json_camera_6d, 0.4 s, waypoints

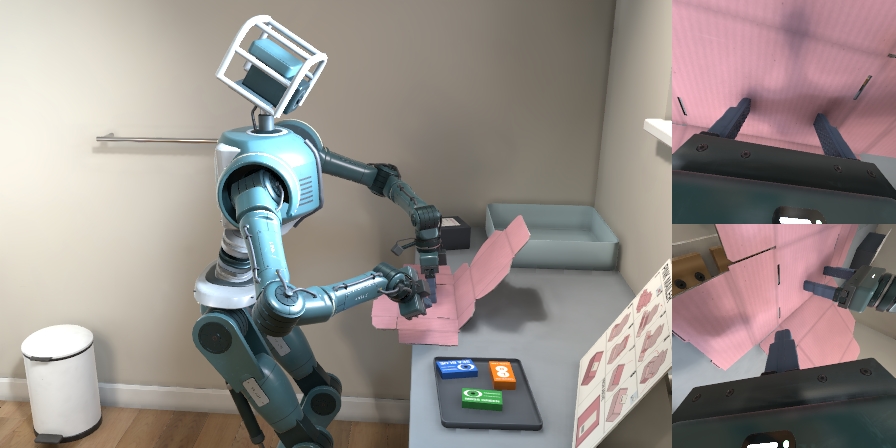R 216 190 1773, 50 33 80, -15 -88 46, 0. L 259 181 1988, 12 95 29, 12 -30 95, 89. Base. Camera 1599, 0 -95 -31
{"right": {"position": [0.216, 0.190, 1.773], "rotation": [-0.853, 0.347, 0.390, -0.147, -0.876, 0.459], "gripper": 0.000}, "left": {"position": [0.259, 0.181, 1.988], "rotation": [-0.985, 0.082, 0.152, 0.120, -0.304, 0.945], "gripper": 0.089}, "base": [0.000, 0.000, 0.000]}

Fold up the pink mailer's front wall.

{"right": {"position": [0.170, 0.187, 1.824], "rotation": [-0.812, 0.553, 0.189, -0.334, -0.704, 0.627], "gripper": 0.000}, "left": {"position": [0.258, 0.196, 1.996], "rotation": [-0.993, -0.023, 0.119, 0.120, -0.311, 0.943], "gripper": 0.089}, "base": [0.000, 0.000, 0.000]}
